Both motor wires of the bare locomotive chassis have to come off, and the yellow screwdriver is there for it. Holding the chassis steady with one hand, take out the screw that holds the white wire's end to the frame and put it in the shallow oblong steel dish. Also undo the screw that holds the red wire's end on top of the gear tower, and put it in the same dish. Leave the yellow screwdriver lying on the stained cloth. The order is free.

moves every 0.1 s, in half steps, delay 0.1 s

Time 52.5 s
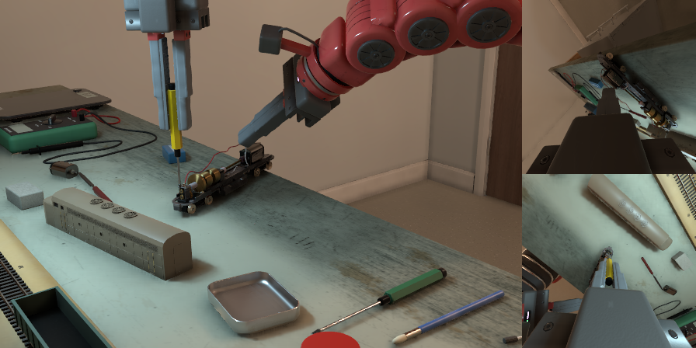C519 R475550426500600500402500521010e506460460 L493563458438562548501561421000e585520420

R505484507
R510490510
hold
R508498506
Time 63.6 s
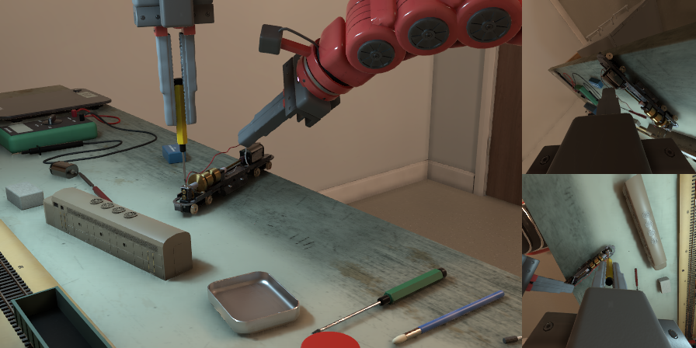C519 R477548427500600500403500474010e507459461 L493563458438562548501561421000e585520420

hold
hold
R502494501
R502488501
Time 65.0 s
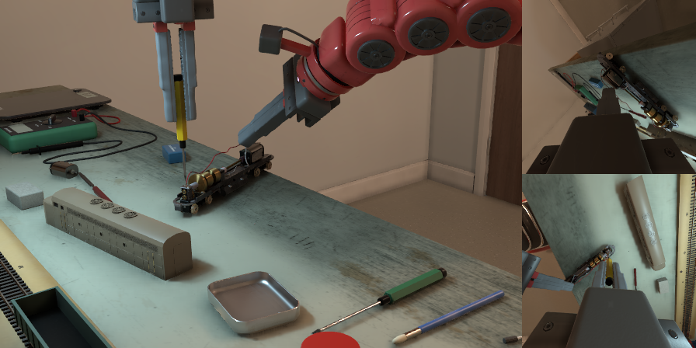C519 R477548427500600500403500474010e507458461 L493563458438562548501561421000e585520420

R503500500502572501500
R503500500
hold
R500500500
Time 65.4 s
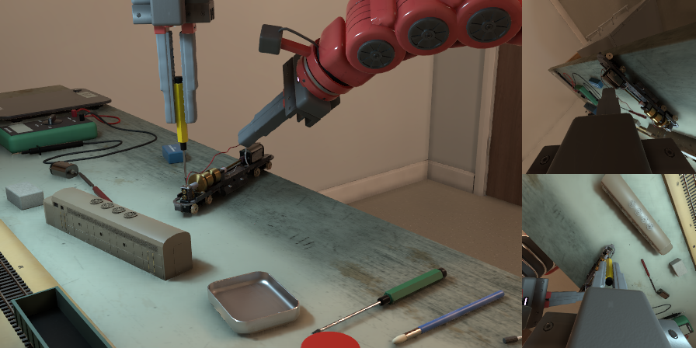C519 R477548427500600500400500508010e507458461 L493563458438562548501561421000e585520420

R500502500
R502504501
R503504500
hold
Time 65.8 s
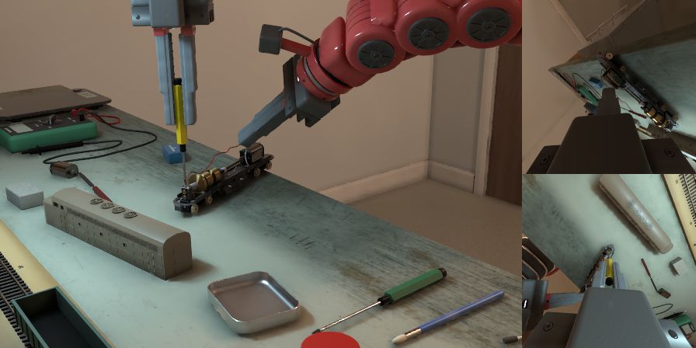C519 R477548427500600500400500509010e507459461 L493563458438562548501561421000e585520420

hold
R503498500
R501496498
hold
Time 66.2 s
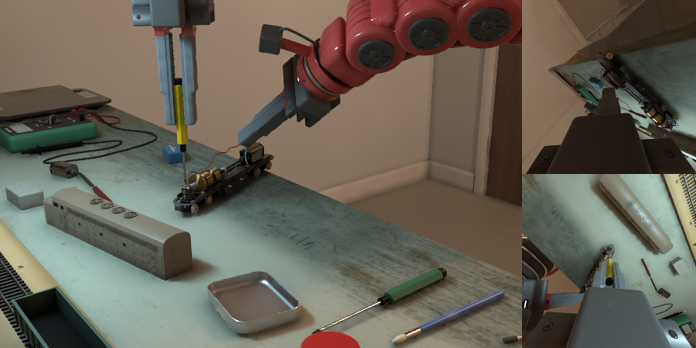C519 R477548427500600501400500509010e507459461 L493563458438562548501561421000e585520420

hold
R503500500
R502502501
R502502501
R502502501
hold
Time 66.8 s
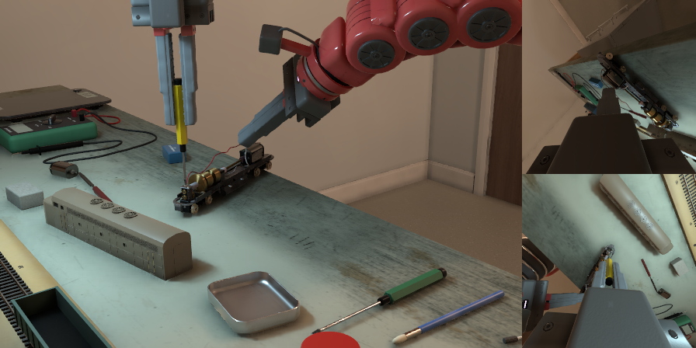C519 R477548427500600500400500509010e507459461 L493563458438562548501561421000e585520420

hold
R502498501
R502496501
hold
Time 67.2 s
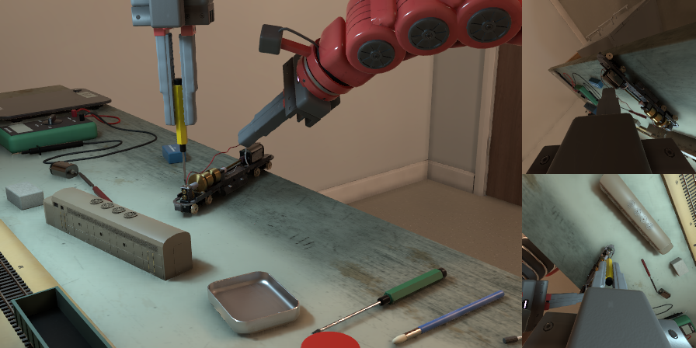C519 R477548427500600500400500509010e507459461 L493563458438562548501561421000e585520420

hold
R503500500
R503502500
hold
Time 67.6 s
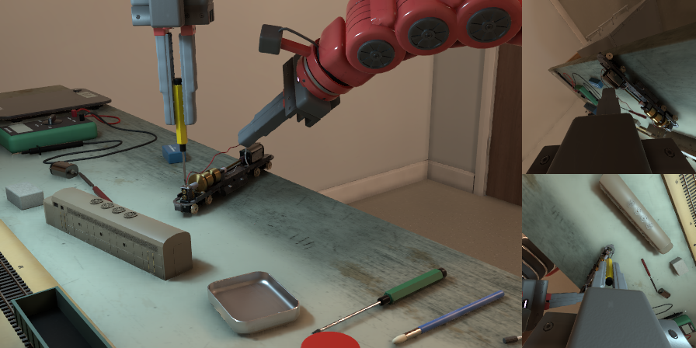C519 R477548427500600500400500509010e507459461 L493563458438562548501561421000e585520420

R503502500
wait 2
R503498500
R503496500
hold
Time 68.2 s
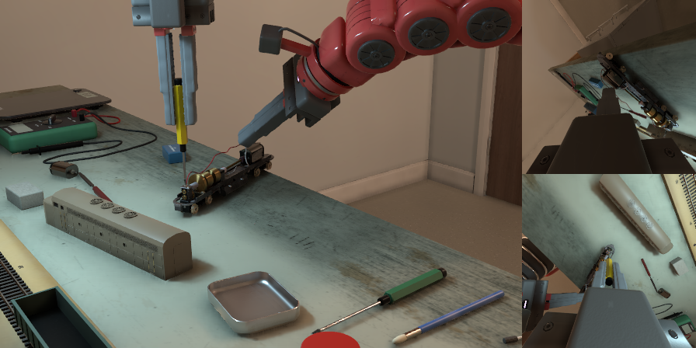C519 R477548427500600501400500509010e507459461 L493563458438562548501561421000e585520420

hold
R503500500
R503502500
hold
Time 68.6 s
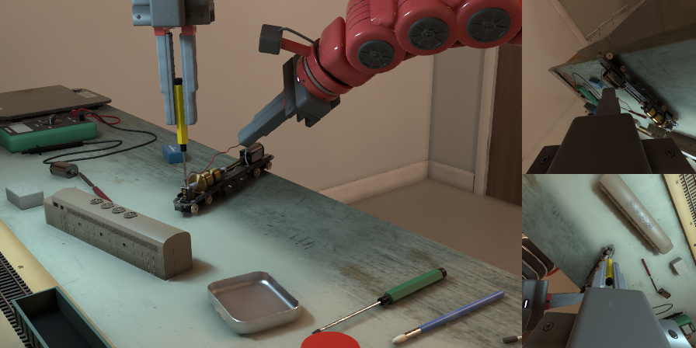C519 R477548427500600500400500509010e507459461 L493563458438562548501561421000e585520420

R502502501
hold
hold
hold
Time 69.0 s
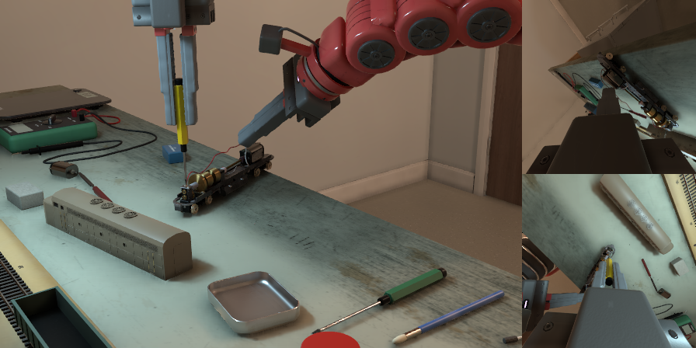C519 R477549427500600500400500509010e507459461 L493563458438562548501561421000e585520420

hold
R500498500
R500496500
hold
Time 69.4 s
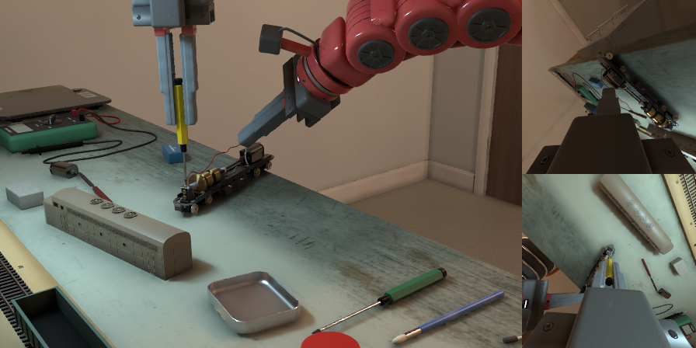C519 R477548427500600500400500509010e507459461 L493563458438562548501561421000e585520420

hold
R503500500
R503502500
hold
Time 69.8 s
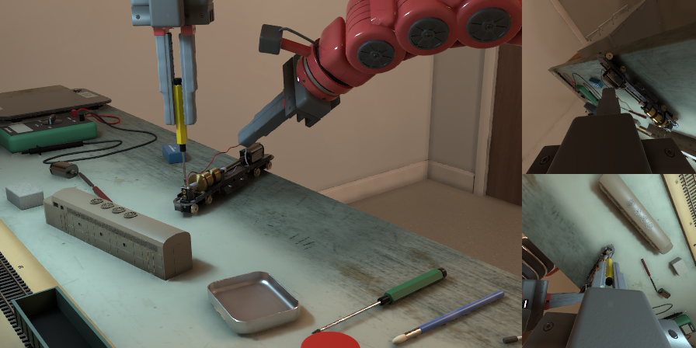C519 R477548427500600500400500509010e507459461 L493563458438562548501561421000e585520420

R503502500
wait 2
R503502500498482499500
R503502500498462499500
R503502500500446500500
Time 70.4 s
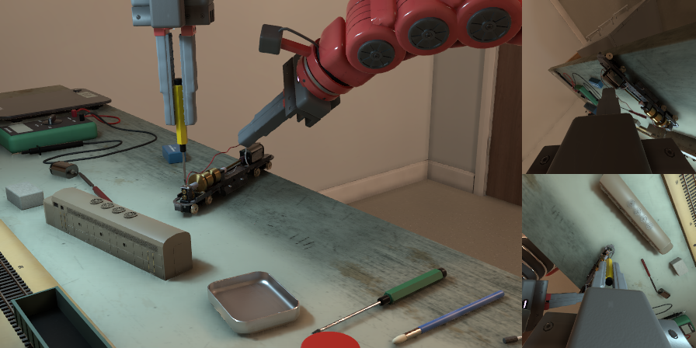C519 R477548427500600500400500507010e507459461 L493563458438562548501561421000e585520420

R503502500500440500500
R503502500500438500500
R503502500500440500500
R503502500500456500500
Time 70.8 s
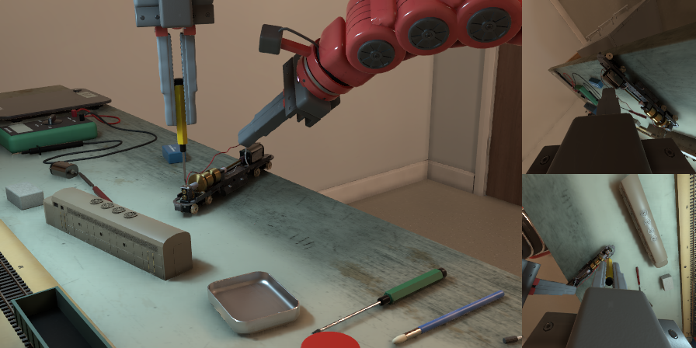C519 R477548427500600500403500477010e507459461 L493563458438562548501561421000e585520420

hold
hold
hold
hold
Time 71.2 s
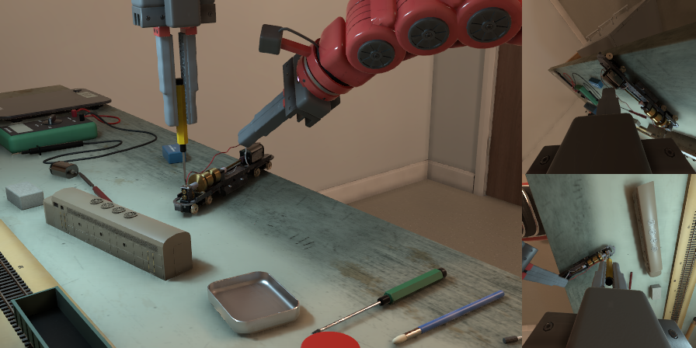C519 R477548427500600500409500459010e507459461 L493563458438562548501561421000e585520420

R503502500498480499500
R503502500498460499500
R503502500498446499500
R503502500500440500500
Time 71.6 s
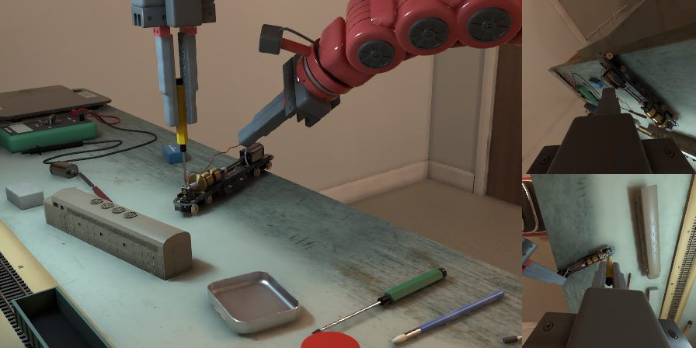C519 R477548427500600500413500451010e507459461 L493563458438562548501561421000e585520420

R502502501500438500500
R502502501500440500500
R502502501500456500500
hold
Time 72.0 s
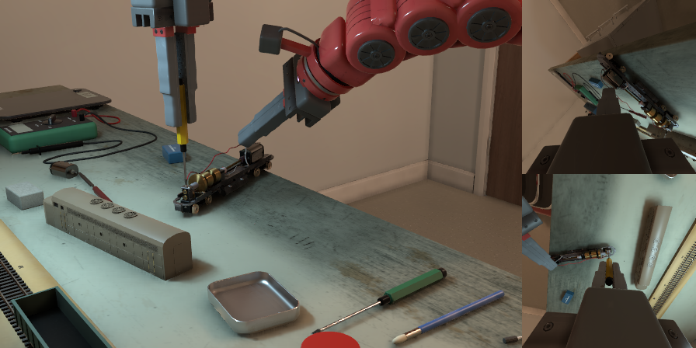C519 R477548427500600500434500425010e507459461 L493563458438562548501561421000e585520420

hold
hold
hold
R503494502
